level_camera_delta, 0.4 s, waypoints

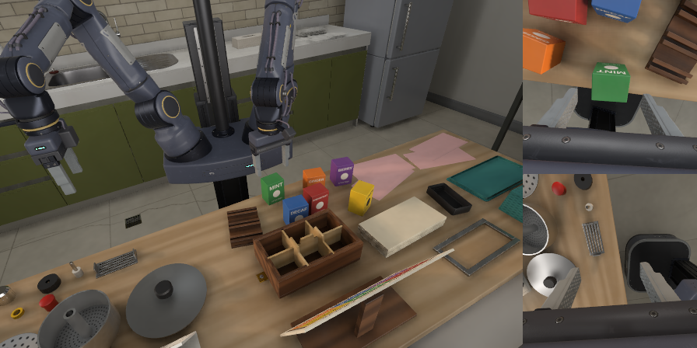R -450 347 508, 0 100 0, -34 0 94, 76. L -2 473 690, 0 100 -1, -88 0 -47, 82. Base. Camera 599, -4 58 81, 100 7 0

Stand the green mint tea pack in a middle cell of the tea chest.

R500500500500500500499 L499535499502500500500
